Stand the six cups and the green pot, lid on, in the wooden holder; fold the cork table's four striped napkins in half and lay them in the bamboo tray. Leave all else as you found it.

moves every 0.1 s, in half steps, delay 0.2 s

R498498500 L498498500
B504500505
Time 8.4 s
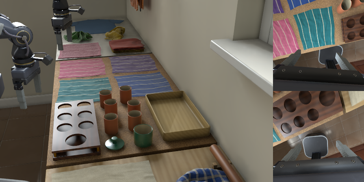C527 R405631490500600500486500401110e349533451 L418613584500600500486500401110e347525601

B516501518
B531503535
B546504551
B555506562
B560506568
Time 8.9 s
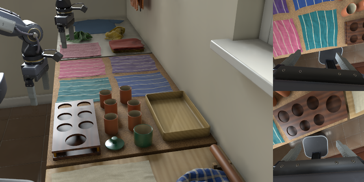C527 R415630497500600500492500400110e359533453 L422613591500600500492500400110e350525603

B557507566
B551506559
B543505549
B528502532
B512500514
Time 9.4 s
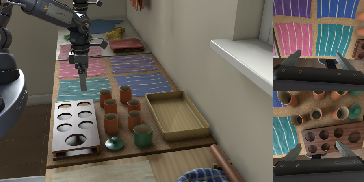C527 R449631524500600500515500401110e403533468 L434613618500600500515500401110e360525613

hold
hold
hold
hold
hold
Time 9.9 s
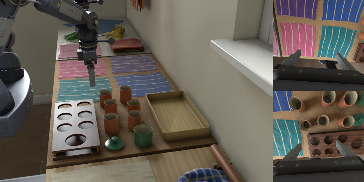C527 R453630529500600500519500402110e414533474 L435612622500600500519500402110e362525616

hold
hold
R502504506500500500496
R507512514500500500489
R513520523
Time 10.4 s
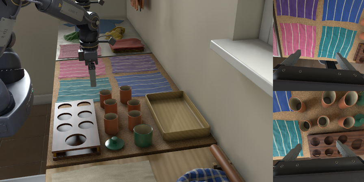C527 R453631530500600500519500402110e414533474 L435613622500600500519500402110e363525616

R515526529500500500482
R514528533
R516528533500500498475
R516526531
R516528531500500500486
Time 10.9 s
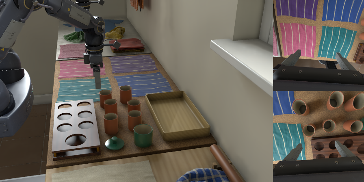C527 R457637537499600500519500402097e420537480 L435613622500600500519500402110e363525616

R516530531
R515532529
R511536523502500498500
R507540516
R505544510
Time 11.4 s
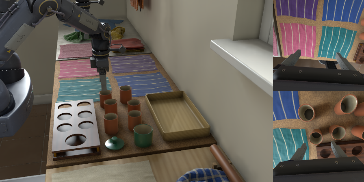C527 R462645544499600499519500402076e427543488 L435613622500600500519500402110e363525616

R504546506500500500497
R500546500
R498544498
R498536498
R498526498
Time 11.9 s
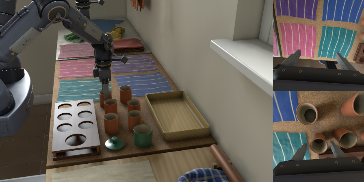C527 R463657547500600500519500402073e432549493 L435613622500600500519500402110e363525616

R498514500
R498504498
hold
hold
hold
hold
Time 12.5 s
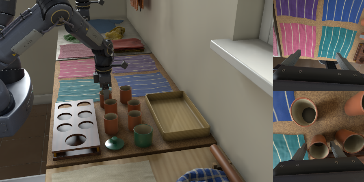C527 R463662547500600500519500402073e434552494 L435613622500600500519500402110e363525616

R498496498
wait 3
R498500498500500500497
hold
hold
R498498500500500500497
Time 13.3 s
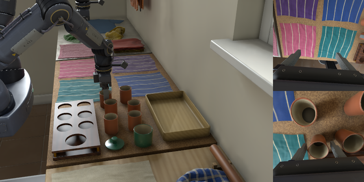C527 R463661546500600500519500402073e434552494 L435613622500600500519500402110e363525616

hold
R498498500500500500497
hold
R498498498500500498497
hold
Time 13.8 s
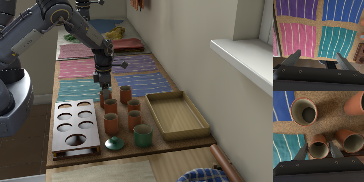C527 R463661547500600500519500402064e434552494 L435613622500600500519500402110e363525616

R498498498500500500497
hold
R500500498500500500497
hold
R498498500500500500497
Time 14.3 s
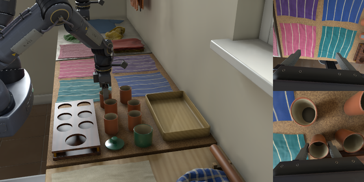C527 R463661546500600500519500402055e434552494 L435613622500600500519500402110e363525616

R498498500
R498498500502500500497
hold
R498498498500500500497
R498498498500500500497
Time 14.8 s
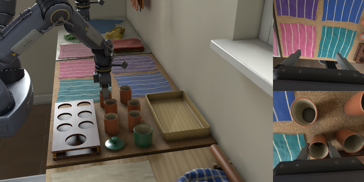C527 R463661546500600500519500402054e434552494 L435613622500600500519500402110e363525616

R498498498500500500497
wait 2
R500488500
R498474500500500498497
R498458500e491484484
R496446498500500500500e487482479
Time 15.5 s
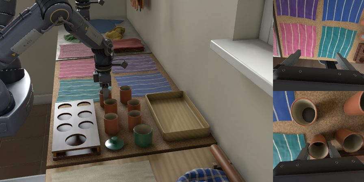C527 R463660546500600500519500402054e434551494 L435613622500600500519500402110e363525616

R498440498
R494442498
R482450491
R469462484
R457478480
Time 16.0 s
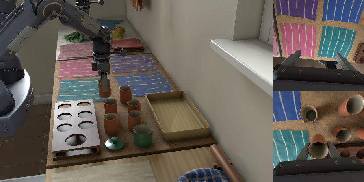C527 R462647546500600500519500402054e429546490 L435613622500600500519500402110e363525616

R449490477
R445498475
R445500475
R445500475
R447498475
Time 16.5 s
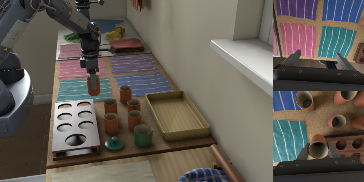C527 R451643541500600500519500402054e422539485 L435613622500600500519500402110e363525616

R447498475
R447498475
R447500475
R447498475
R447500475
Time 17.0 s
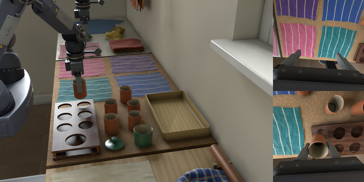C527 R437643535500600500519500402054e415533481 L435613622500600500519500402110e363525616

R447502477
R453514480
R461524482
R475530489e516506509
R488526495
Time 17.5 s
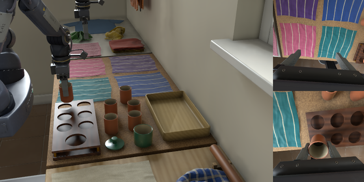C527 R425645530500600500519500402054e409529479 L435613622500600500519500402110e363525616

R496516498
R498506498
hold
hold
hold
R500502500
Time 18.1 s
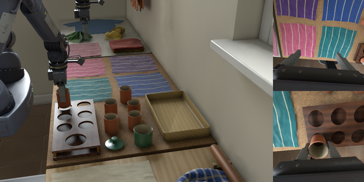C527 R422650529500600500519500402054e412531481 L435613622500600500519500402110e363525616

R500508500
R498510500
R498510498
R498510498
R498510498
R498510500
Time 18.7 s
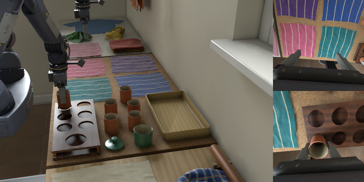C527 R422652529500600500519500402054e413531482 L435613622500600500519500402110e363525616

R498510500
R498510498
R498510498
R500510498
R500508500
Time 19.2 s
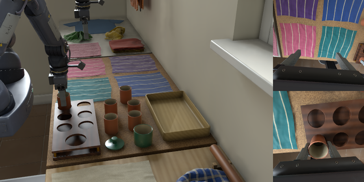C527 R422655529500600500519500402054e415533484 L435613622500600500519500402110e363525616

R498506500
hold
R498502498
hold
hold
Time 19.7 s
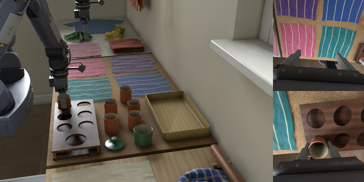C527 R422657529500600500519500402054e416533486 L435613622500600500519500402110e363525616

R498500498
R498502498
hold
R498502500
R498498500
hold
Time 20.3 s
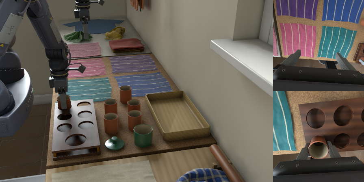C527 R422658529500600500519500402054e416534486 L435613622500600500519500402110e363525616

hold
hold
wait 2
R500500498500500500511
hold
hold
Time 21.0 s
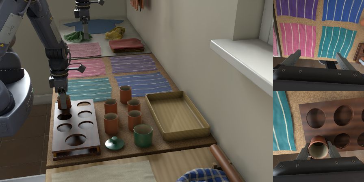C527 R422658529500600500519500402054e416534487 L435613622500600500519500402110e363525616

hold
R498498500
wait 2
R498488498
R498472498
R498456498
R500446500
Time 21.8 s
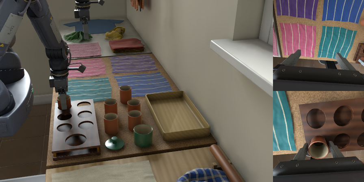C527 R423657529500600500519500402065e416533486 L435613622500600500519500402110e363525616

R508444498
R520448497500500500503
R540468496
R552486497
R558498497
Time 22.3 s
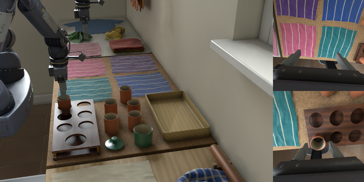C527 R425644529500600500519500402065e409529477 L435613622500600500519500402110e363525616

R560500497
R560502495
R560502495
R560502495500500498503
R560500495500500498504
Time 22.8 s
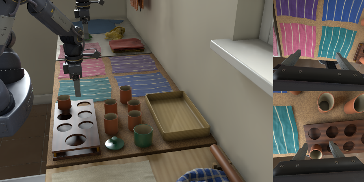C527 R439643528500600500519500402068e413532476 L435613622500600500519500402110e363525616

R560500495
R558500495
R558500497e530526498
R558502497e530528498
R556508497e530528503
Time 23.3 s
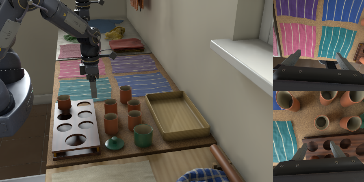C527 R455644527500600500519500402072e419537476 L435613622500600500519500402110e363525616

R552518497500500500503e530528507
R536534496
R520550497
R506558498
R500556500
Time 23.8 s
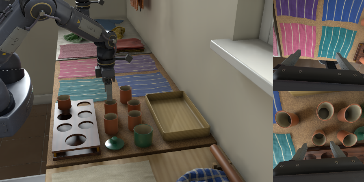C527 R469648526500600500519500402072e427544477 L435613622500600500519500402110e363525616

R498546500
R498534500
R498516500
hold
hold
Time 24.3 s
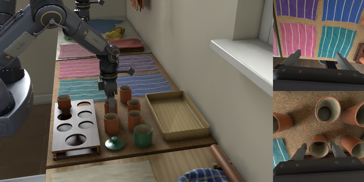C527 R470661526500600500519500402075e433550480 L435613622500600500519500402110e363525616

R498498498
R498500498502500500497
hold
R498498500500500500500
hold
R500498500500500500497
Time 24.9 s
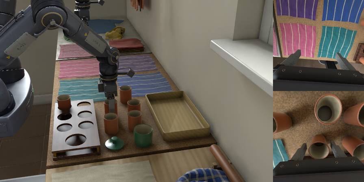C527 R470662526500600501519501402075e433551480 L435613622500600500519500402110e363525616

hold
R498498498500500500497
hold
R498498498500500500497
hold
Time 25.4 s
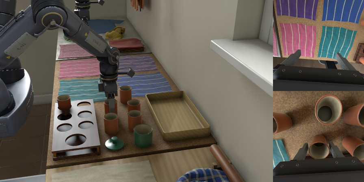C527 R470662526500600500519500402066e433551480 L435613622500600500519500402110e363525616

R498500500500500500497
R498500500
R498500500500500498497
hold
R498498498500500500497
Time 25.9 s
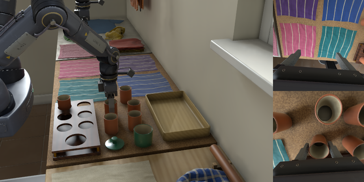C527 R470662526500600500519500402060e433551480 L435613622500600500519500402110e363525616

hold
R500498500500500500497
hold
R498498500500500500497
R498498498500500500497
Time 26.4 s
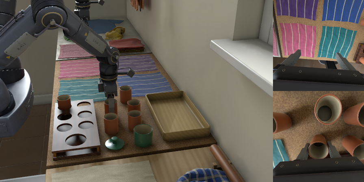C527 R470662526500600500519500402054e433551480 L435613622500600500519500402110e363525616

R498498498500500500497
R498498498500500500497
R498498500
R498496500500500500497
R498486500
R498474500
R498460500
R498450498
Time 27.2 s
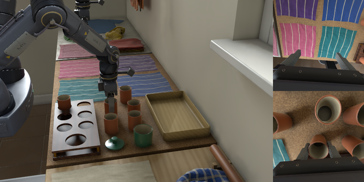C527 R470660526500600500519500402054e433550480 L435613622500600500519500402110e363525616

R498444498
R496446498
R486452495
R475456489
R459474484
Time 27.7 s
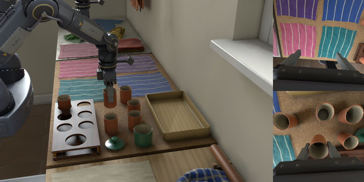C527 R470648526500600500519500402054e428544478 L435613622500600500519500402110e363525616

R451486482
R447496481
R449498481
R449500479
R449500479e475484479
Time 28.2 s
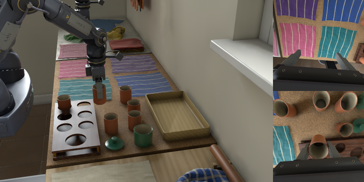C527 R459643522500600500519500402054e420537474 L435613622500600500519500402110e363525616

R447498479e475484479
R447498479
R447498479
R447500479
R447498481
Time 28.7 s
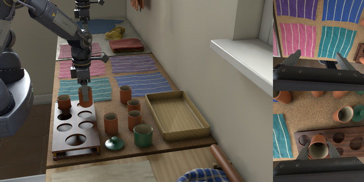C527 R446643517500600500519500402054e413533469 L435613622500600500519500402110e363525616

R449498481
R449500479
R451504480
R455516484
R463528488
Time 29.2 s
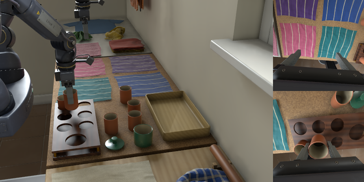C527 R433643512500600500519500402054e404529466 L435613622500600500519500402110e363525616

R478532493
R490526496
R496514498
hold
hold
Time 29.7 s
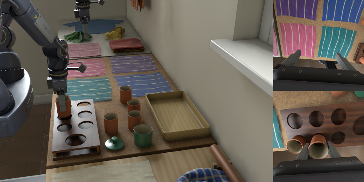C527 R426650510500600500519500402054e405529467 L435613622500600500519500402110e363525616

hold
R500502500
R500506500
R498510500
R498510498
R498510498
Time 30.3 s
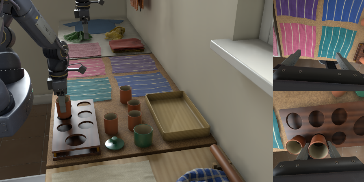C527 R426651510500600500519500402054e406529468 L435613622500600500519500402110e363525616

R498510500
R498512500
R498510500
R498510498
R498510498
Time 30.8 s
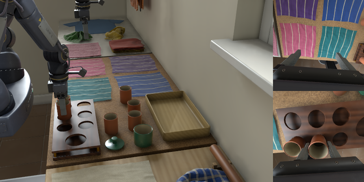C527 R426654510500600500519500402054e409530470 L435613622500600500519500402110e363525616

R498510500
R498510500
R498508500
R498506500
hold
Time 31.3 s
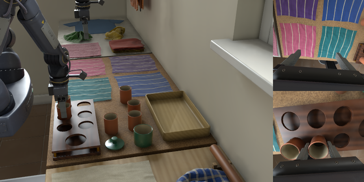C527 R426657510500600500519500402054e412532472 L435613622500600500519500402110e363525616

R500500498
R500500498
R498502498
R498502500
R498498500
